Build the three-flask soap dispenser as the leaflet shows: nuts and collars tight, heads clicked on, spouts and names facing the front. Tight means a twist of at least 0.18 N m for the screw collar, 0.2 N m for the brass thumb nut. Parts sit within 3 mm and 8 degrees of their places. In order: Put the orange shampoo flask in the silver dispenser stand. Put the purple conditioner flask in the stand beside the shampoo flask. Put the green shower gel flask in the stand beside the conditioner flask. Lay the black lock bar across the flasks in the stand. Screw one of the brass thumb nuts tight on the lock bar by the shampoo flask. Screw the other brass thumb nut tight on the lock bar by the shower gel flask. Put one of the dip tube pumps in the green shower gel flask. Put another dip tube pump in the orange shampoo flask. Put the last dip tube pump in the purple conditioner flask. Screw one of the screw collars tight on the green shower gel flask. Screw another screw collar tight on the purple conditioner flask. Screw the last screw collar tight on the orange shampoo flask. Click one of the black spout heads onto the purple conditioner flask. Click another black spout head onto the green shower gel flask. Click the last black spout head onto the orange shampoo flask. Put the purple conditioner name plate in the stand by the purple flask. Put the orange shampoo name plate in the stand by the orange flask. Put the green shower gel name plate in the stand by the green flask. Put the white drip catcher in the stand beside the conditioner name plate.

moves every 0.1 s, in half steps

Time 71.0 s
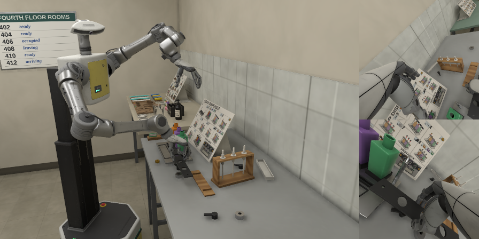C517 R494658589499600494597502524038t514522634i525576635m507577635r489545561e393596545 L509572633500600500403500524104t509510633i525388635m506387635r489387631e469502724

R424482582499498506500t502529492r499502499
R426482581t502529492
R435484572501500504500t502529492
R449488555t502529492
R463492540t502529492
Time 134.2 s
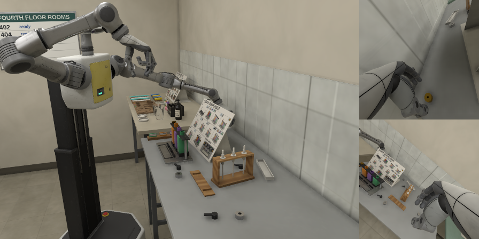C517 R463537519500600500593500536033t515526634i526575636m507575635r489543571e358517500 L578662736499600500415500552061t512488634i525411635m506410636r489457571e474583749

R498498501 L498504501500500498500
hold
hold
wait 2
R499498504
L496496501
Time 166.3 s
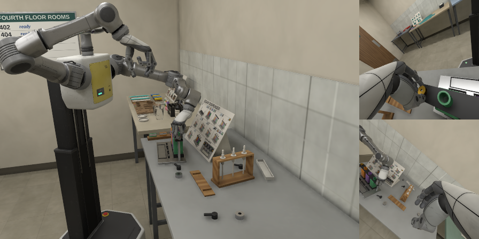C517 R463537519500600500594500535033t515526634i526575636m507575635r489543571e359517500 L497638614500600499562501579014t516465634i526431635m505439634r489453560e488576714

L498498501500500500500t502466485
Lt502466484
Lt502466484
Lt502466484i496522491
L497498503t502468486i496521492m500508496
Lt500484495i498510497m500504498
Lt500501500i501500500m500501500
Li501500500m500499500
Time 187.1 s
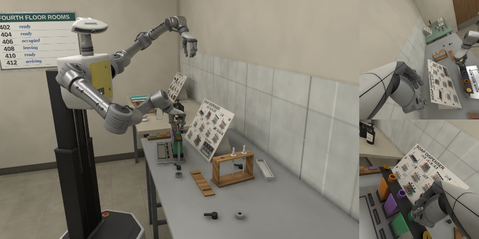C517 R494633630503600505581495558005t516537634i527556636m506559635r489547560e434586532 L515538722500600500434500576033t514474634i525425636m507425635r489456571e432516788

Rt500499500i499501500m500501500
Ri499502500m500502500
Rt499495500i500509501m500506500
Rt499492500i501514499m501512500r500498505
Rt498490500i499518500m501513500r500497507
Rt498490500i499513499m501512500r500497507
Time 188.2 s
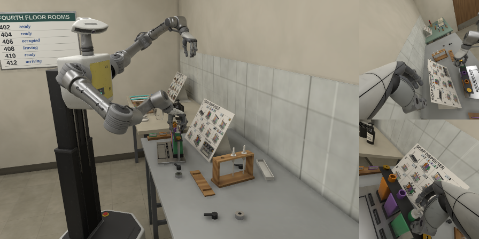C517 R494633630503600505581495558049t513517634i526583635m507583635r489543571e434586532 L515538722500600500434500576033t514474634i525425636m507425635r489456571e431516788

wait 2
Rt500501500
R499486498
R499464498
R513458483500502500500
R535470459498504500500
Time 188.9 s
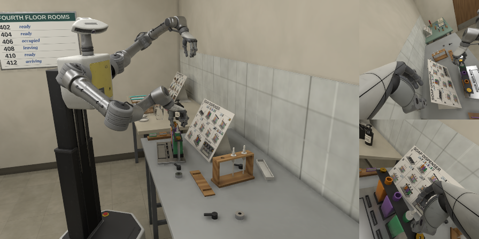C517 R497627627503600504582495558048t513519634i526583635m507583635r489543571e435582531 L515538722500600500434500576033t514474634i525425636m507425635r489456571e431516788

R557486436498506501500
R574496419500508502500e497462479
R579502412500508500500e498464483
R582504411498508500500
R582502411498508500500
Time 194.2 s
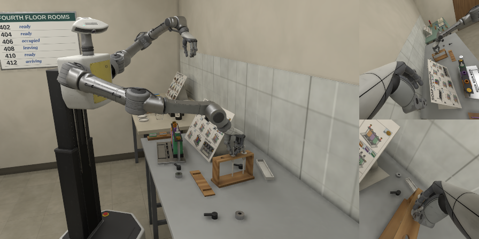C517 R561639561500600500592500540003t517539634i526558635m506557635r489543567e452571550 L515538722500600500434500576033t514474634i525425636m507425635r489456571e431516788

Rt500510497i498494498r500500497
R494496499t500510497r500500497
R494478499t500510497r500501497e506486501
R494456499t500510497r500501497e504472491
R494436499t500511497r500501497
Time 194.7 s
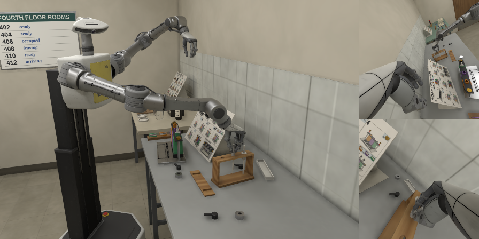C517 R561633561500600500592500539003t517538634i525558635m506557636r489544563e452568548 L515538722499600500434500576033t514474634i525425636m507425635r489456571e431516788

R494426499t500511497i499495498r500501498
R496422501t500511497
R496422501t500511497r499502499
R496422499t500511496
R496422501t500511496
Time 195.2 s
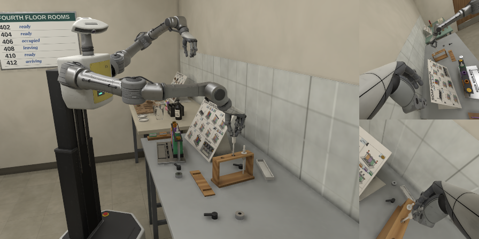C517 R561613561500600500592500539003t517538634i526558635m506557636r489547560e451558542 L515538722500600500434500576033t514474634i525425636m507425635r489456571e431516788

R486430515t499511496e502464492
R473440535500498500500t499510497e491462479
R457450559500496500500t499511497i499494498e482472471 Le507500498
R442458578500494500500t499513496m500492497
R434468591502494500500t500515495i498493497m500492496
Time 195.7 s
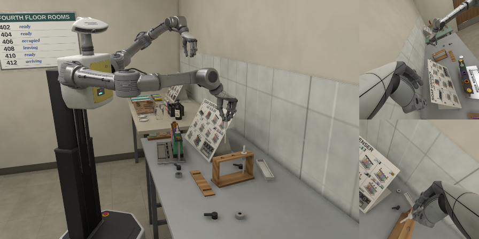C517 R552599575501600499591499542003t517538634i526558635m507557636r488547560e446549534 L515537722500600500434500576033t514474634i525425636m507425635r489456571e431516788

R430484598502494500500t500516494
R432494601501494502500t499516494m499491495
R430500598501494502500t499515494
R430500600502494500500t499515495e505504505
R430500600502494500500t499515495e508502510
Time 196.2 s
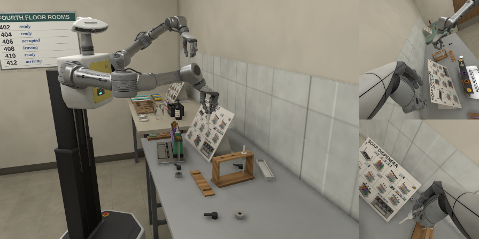C517 R534598602501600500589499546002t517539633i525558635m507556636r488547560e444549531 L515538722499600500434500576033t514474634i525425636m507425635r489456571e431516788

R430498600500492500500t499515495
R430500598500492502500t499515495
R430500598501494502500t499515495
R432500599502494500500t499515495
R432498599500494500500t499515495
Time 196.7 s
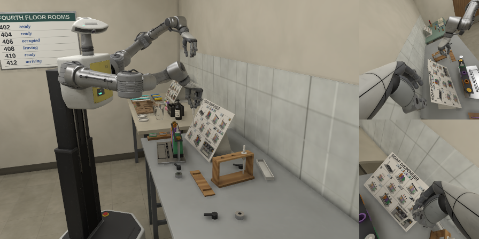C517 R516598629501600500586499551003t517539634i525558635m507556636r488547560e448551537 L515538722499600500434500576033t514474634i525425636m507425635r489456571e431516788

R430498598500494500500t499515495e530502546
R430500598502494500500t498515495
R430500598502494500500t498515495
R433506595500494500500t498515495
R436512591500494500500t498515495
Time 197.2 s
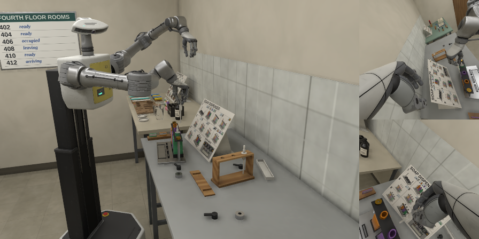C517 R498599655501600500583499556003t517539634i525558635m507556636r488547560e456554551 L515538722500600500434500575033t514474634i525425636m507425635r489456571e431516788

R446512575500494500500t498515495
R457510559502494500500t498515495
R470508538t498513496i499494498m499492496
R480504522t497512496i499495498m499493496
R489500510t497510497m500494497
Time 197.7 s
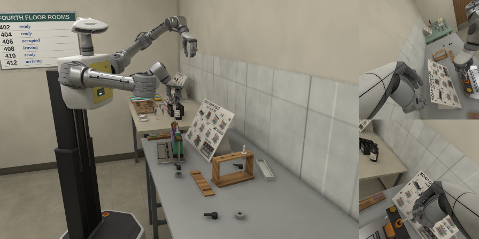C517 R490601667501600501581499558002t517539634i526558635m506556635r488547560e460557562 L515538722500600500434500576033t514474634i525425636m507425635r489456571e432516788

Rt497510497
R496498499t497510497
Rt497511497i499496499
Rt497511497
Rt497511496
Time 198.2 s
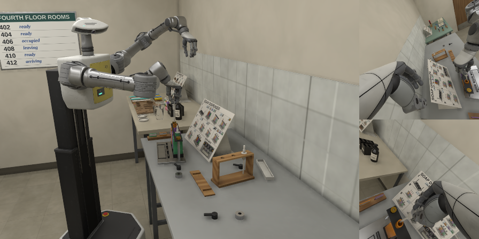C517 R490602668501600501581499558003t517538634i526558635m507557636r488547560e460557563 L515538722500600500434500576033t514474634i525425636m507425635r489456571e431516788

R499498498t497510496
R499498496t497510496
Rt496510497
R499498498t496510497
R498498500498500500500t496510497
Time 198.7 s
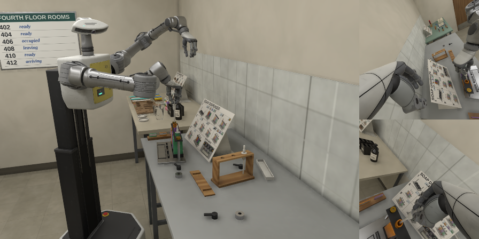C517 R490602667501600501581499558003t517538634i526558635m507557636r488547560e460557563 L515538722500600500434500576033t514474634i525425636m507425635r489456571e431516788

Rt496511497
R496504499500500498500t496511497
R497516497501500494500t496510497
R497532497500500492500t496510496
R497552497t496510496e494538501
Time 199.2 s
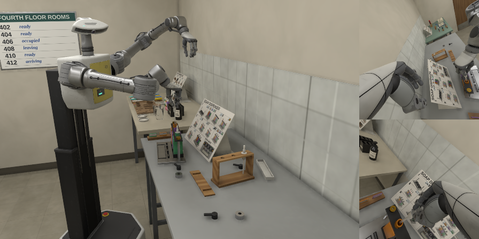C517 R490607667505600500581496558003t517538634i526558635m507557636r488547560e460560563 L515538722500600500434500576033t514474634i525425636m507425635r489456571e432516788

R496568499500500498500t496510497e492546500
R496576499t496510497e489552501
R496572499t496510497e489552503
R499558498t496511497e489542501
R497546497t496510497
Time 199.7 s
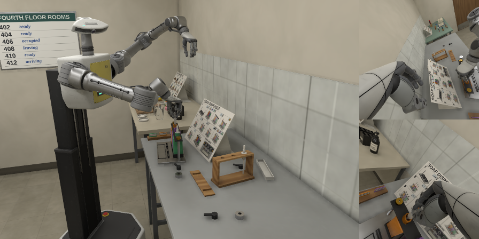C517 R490625667505600500581496558003t517538634i526558635m507557636r488547560e457573563 L515538722500600500434500576033t514474634i525425636m507425635r489456571e431516788

R497542497t496510497
R496538499t496510497
R496530499t496510497
R497520497500500498500t496510496
Rt496510496
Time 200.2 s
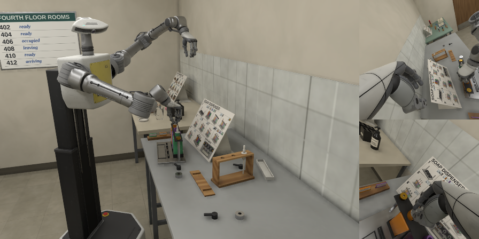C517 R490633667506600500581495558003t517538634i526558635m507557636r488547560e455579563 L515538722500600500434500576033t514474634i525425636m507425635r489456571e431516788

Rt496510497
R498500500t496510497
R498500500t496511497
Rt497507498i500497499m499496498
Rt500501500i500499500m500499500
Rt500499500i500501500m500501500
hold
Rt500499500i500502500m500501500
Rm500502500
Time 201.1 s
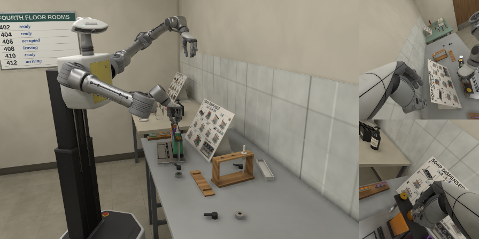C517 R490633667506600500581495558006t516536634i526560635m507558636r488547560e455580563 L515538722500600500434500576033t514474634i525425636m507425635r489456571e431516788

Rt499496499i500505500m500505500
Rt499491500i499510500m500513500r500498504
Rt498489500i500512500m500516500r501497507
Rt498488501i500513500m500515500r501497507
Rt498489500i500512500m500512500r500499506
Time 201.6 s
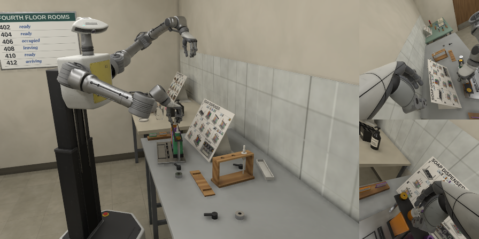C517 R490633667506600501581495558032t514525634i526572635m507574636r489544567e455580563 L515538722500600500434500576033t514474634i525425636m507425635r489456571e431516788

Rt498490500i500510500m500509500r500500504
Rt499495500r500500503
Rt500499500
hold
Rt500502500
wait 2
R497490497t500501500
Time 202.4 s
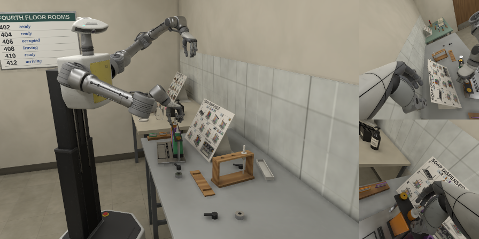C517 R490633667506600501581495558048t513518634i526582635m507583636r489543571e455580563 L515538722500600500434500576033t514474634i525425636m507425635r489456571e431516788

R497468497
R496448491e511460490
R497436472
R495440445500502502500
R491462411
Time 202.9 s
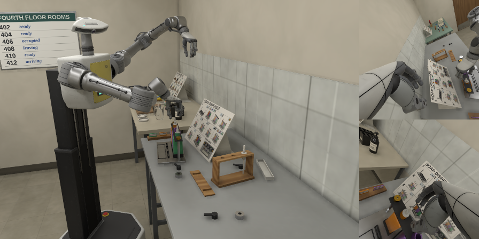C517 R490621662506600501581495558048t513519634i526582635m507583636r489543571e455571557 L515538722500600500434500576033t514474634i525425636m507425635r489456571e431516788

R489486388500504502500
R489498378500504502500e447482396
R489500378500504502500e441476399
R489502378499504504500
R489500380499504504500
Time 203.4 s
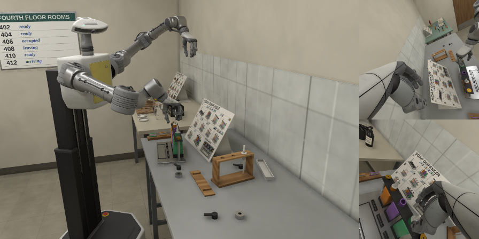C517 R488619631504600501583496555048t513519634i526582635m507583636r489543571e441566530 L515537722500600500434500576033t514474634i525425636m507425635r489456571e431516788

R489500380499504504500
R489500378500504502500e417466420
R489500378500504502500e415462427
R490500380500504502500e415458436
R489504386500504502500e418462447
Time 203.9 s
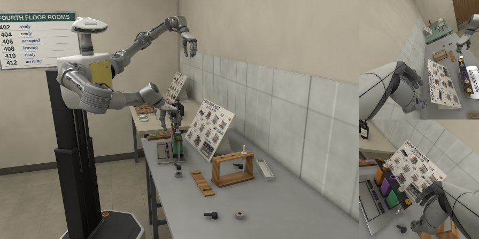C517 R486619602503600500585497552048t513519634i526582635m507583636r489543571e418557509 L515538722500600500434500576033t514474634i525425636m507425635r489456571e431516788

R491514403500504502500e435474463
R492530432
R496540460
R497534481
R498522491
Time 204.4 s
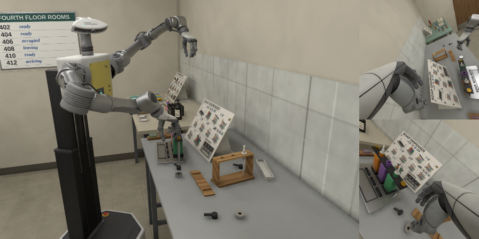C517 R485627582502600500586498551048t513519634i526582635m507583636r489543571e406556503 L515538722500600500434500575033t514474634i525425636m507425635r489456571e431516788

hold
R496500499
hold
hold
hold
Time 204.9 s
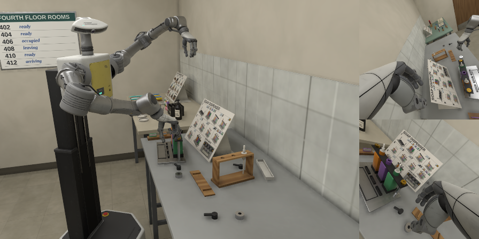C517 R485628582502600500586498551048t513519634i526582635m507583636r489543571e406557503 L515537722500600500434500576033t514474634i525425636m507425635r489456571e431516788

hold
R500500502
hold
hold
hold
B500499501
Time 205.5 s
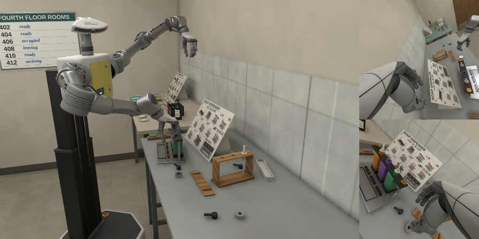C517 R485628582502600500586498551048t513519634i526582635m507583636r489543571e407557503 L515538722500600500434500576033t514474634i525425636m507425635r489456571e431516788

B501495505
B503487512
B504479520
B505472528
B507465534
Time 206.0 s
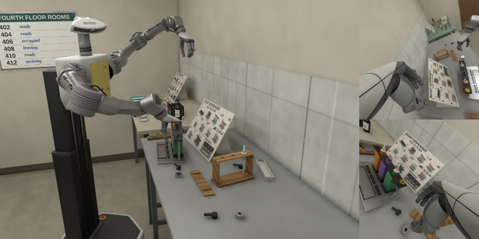C517 R489628581502600500583499556048t513519634i526582635m507583636r489543571e414557497 L509538722500600500429500571033t514474634i525425636m507425635r489456571e423516784

B509458541
B511453547
B512448552
B513442557
B514438562
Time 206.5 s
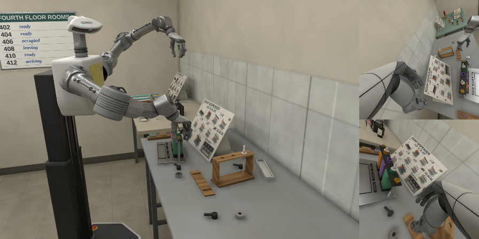C517 R501628579502600500570499571048t513519634i526582635m507583636r489543571e442557483 L494538721500600499417500556033t514474634i525425636m507425635r489456571e399516766

B515435564
B516432567
B517430570
B517429570
B517429570
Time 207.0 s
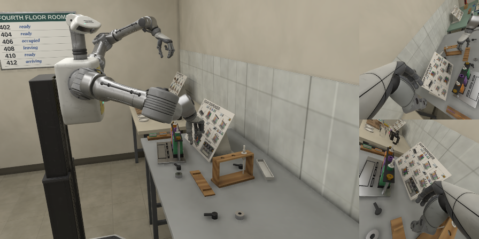C517 R516628578501600501552498585048t513519634i526582635m507583636r489543571e484557471 L477537715500600500407500536033t514474634i525425636m507425635r489456571e372516735

B517430570
B517432568
B516434565
B515437562
B514441558
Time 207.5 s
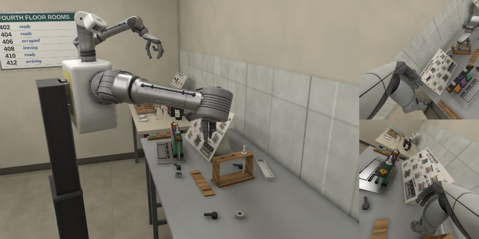C517 R533628582501600501528498596048t513519634i526582635m507583636r489543571e527557470 L459537704500600500400500510033t514474634i525425636m507425635r489456571e353516698

B512445554
B511450549
B509456544
B508463537
B506470530
